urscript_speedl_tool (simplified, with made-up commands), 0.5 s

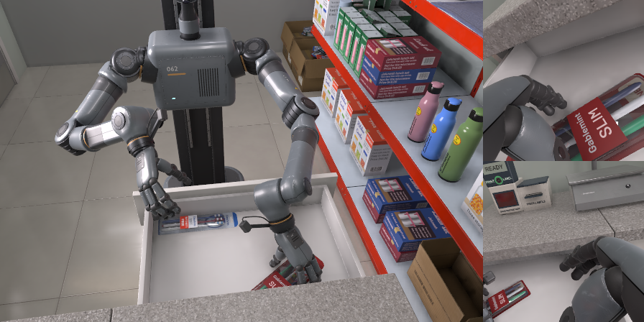R -150 658 626, 69 70 -15, -20 0 -98, 85, tips 17 -4 124, 28 97 125, 6 97 124, -17 97 121. L 121 847 520, -5 100 -7, -69 2 73, 95, tips 17 9 123, 29 -101 125, 6 -104 124, -18 -103 121. Camera 863, 0 66 75, 100 0 0

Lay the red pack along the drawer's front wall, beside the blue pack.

right: speedl(in_tool([0.000, 0.000, 0.000, 0.00, 0.00, 0.00]), a=5)
right: rq_move(30)
right: set_thumb([0.000, 0.000, 0.000])
right: set_index([0.000, 0.000, 0.000])
right: set_middle([0.000, 0.000, 0.000])
right: set_ring([0.000, 0.000, 0.000])
left: speedl(in_tool([-0.001, 0.000, -0.001, 0.00, 0.00, 0.00]), a=5)
left: rq_move(54)
left: set_thumb([0.000, -0.022, 0.005])
left: set_index([0.000, 0.013, 0.002])
left: set_middle([0.000, 0.006, 0.001])
left: set_ring([0.000, 0.005, 0.000])
